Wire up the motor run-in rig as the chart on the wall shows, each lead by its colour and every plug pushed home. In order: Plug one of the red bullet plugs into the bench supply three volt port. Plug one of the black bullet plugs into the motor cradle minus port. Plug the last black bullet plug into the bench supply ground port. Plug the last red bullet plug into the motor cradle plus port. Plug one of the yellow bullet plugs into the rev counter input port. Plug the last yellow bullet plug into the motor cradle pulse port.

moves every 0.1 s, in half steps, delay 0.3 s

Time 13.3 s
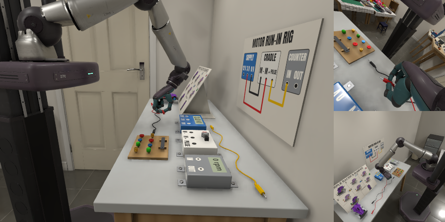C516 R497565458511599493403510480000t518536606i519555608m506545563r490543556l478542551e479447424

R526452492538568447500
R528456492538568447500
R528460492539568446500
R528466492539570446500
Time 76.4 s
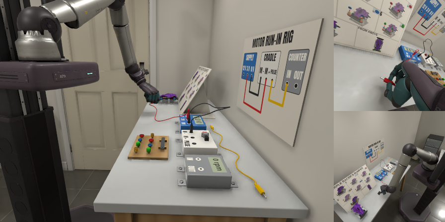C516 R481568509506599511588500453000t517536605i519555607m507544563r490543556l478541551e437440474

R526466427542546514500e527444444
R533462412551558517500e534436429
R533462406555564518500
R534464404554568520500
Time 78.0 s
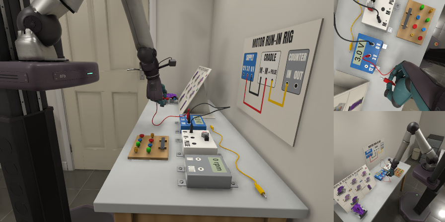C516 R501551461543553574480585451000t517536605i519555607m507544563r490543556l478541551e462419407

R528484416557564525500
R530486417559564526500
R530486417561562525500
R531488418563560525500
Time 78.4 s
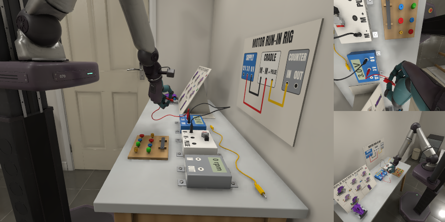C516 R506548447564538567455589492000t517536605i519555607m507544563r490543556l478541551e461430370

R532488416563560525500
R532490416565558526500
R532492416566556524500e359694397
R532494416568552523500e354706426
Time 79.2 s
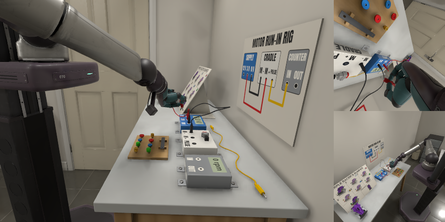C516 R518544418591525534458544579000t517536605i519555607m507544563r490543556l478541551e422487322

R532534462537522508500e465602529
R523532482520512504500i504483488m500501500e491556520
R512520496e503524509
R504508499e506504502
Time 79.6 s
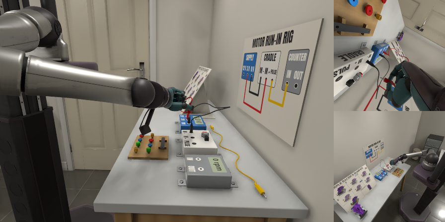C516 R525546405595525521476507597000t517536605i519555607m507544563r490543556l478541551e409511325

Re504498499
hold
hold
hold
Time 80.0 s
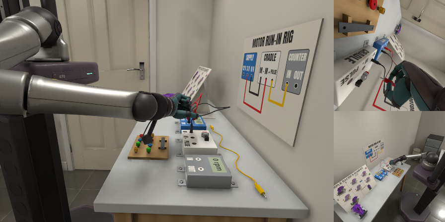C516 R528550403595525519480501598000t517536605i519555607m507545563r490543556l478541551e409514326

hold
hold
R499500504
hold
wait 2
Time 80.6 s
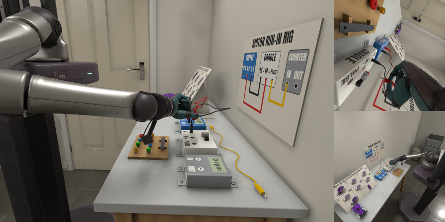C516 R528550403595525519480501598000t517536605i519555607m507545563r490543556l478541551e409514326

hold
Re503494499
Re506488496
Re509478492
R499504502e510486495
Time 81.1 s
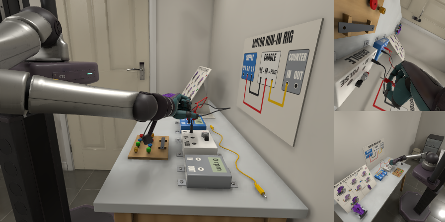C516 R528550404595525519480501598000t517536605i519555607m507545563r490543556l478541551e409514326

R499512502503500499500e506498500
R499528502
R499530502
R499522504
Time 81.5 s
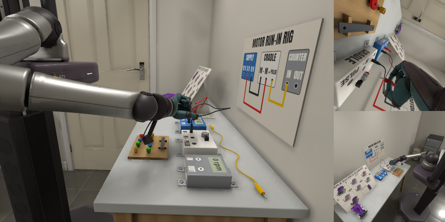C516 R528551404595524519480501598000t517536605i519555607m507545563r490543556l478541551e411512325

hold
hold
hold
hold
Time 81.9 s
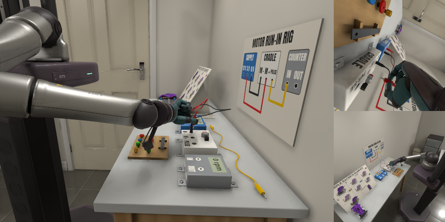C516 R528555404595524520480500598000t517536605i519555607m507545563r490543556l478541551e411515327

R499466502e500484494
R499440502e497472489
R497450501e496482492
R497484501e496504501
R498512499e496516505
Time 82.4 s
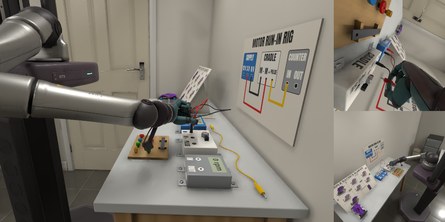C516 R528553404595524520480500598000t517536605i519555607m507545563r490543556l478541551e411513326

R500520500
R498518499
hold
hold
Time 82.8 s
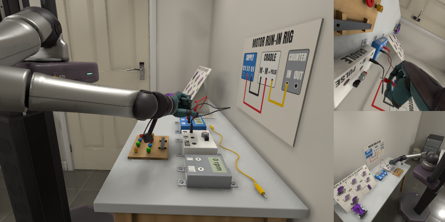C516 R528550404595524520480500598000t517536605i519555607m507545563r490543556l478541551e410514326

hold
hold
R499504502
R499508502e506498500
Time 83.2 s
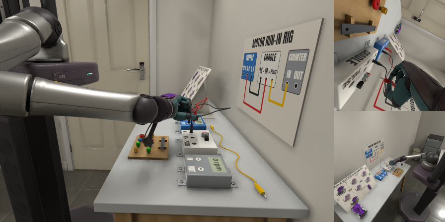C516 R528552404595524520480500598000t517536605i519555607m507545563r490543556l478541551e410515326

Re506496500
hold
hold
Rt503517491i504483487
hold
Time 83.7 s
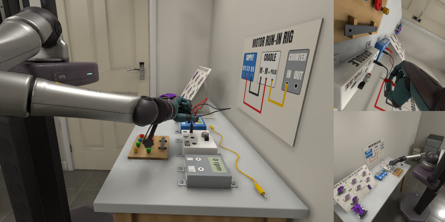C516 R528553404595524520480500598000t517536605i519555607m507545563r490543556l478541551e410515326

hold
R497460501e498484493
R497428501e497470489
R497442501500500500500
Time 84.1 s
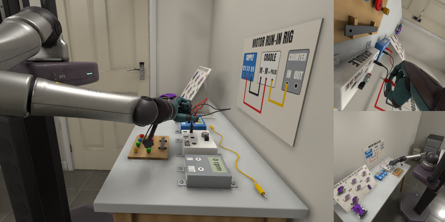C516 R528553404595524520480500598000t517536605i519554607m507545563r490543556l478541551e411515326

R497484501
R500518500
R500528500
R499522502
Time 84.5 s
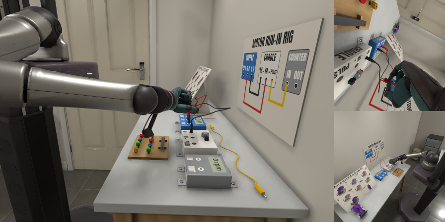C516 R528545404595524520480500598000t517536605i519554607m507545563r490543556l478541551e410511325

R497514501
hold
hold
hold
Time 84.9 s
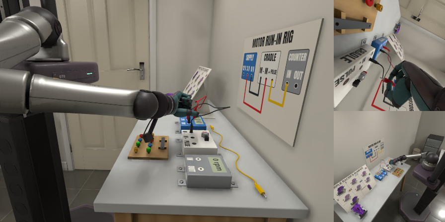C516 R528549404595524520480500598000t517536605i519554607m507545563r490543556l478541551e410515326

hold
hold
Re508484494
hold
R497504501e510484495
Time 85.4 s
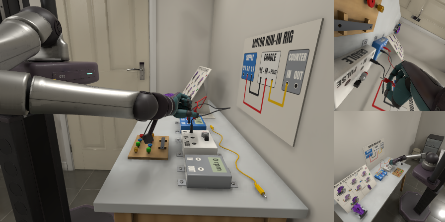C516 R528549404595524520480500598000t517536605i519554607m507545563r490543556l478541551e409515326

R497516501502500501500
R498526499501500503500
R498524499
hold
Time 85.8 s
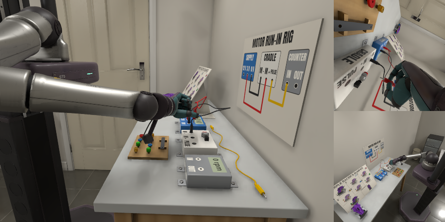C516 R528550404595524520480499598000t517536605i519554607m507545563r490543556l478541551e411513326

hold
hold
R497500501
hold
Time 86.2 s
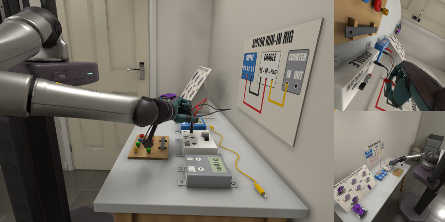C516 R528553404595525520480499598000t517536605i519554607m507545563r490543556l478541551e411515326

hold
R497454503e499478491
R497418503e496464486
R497422503
hold
R500488500e495510503
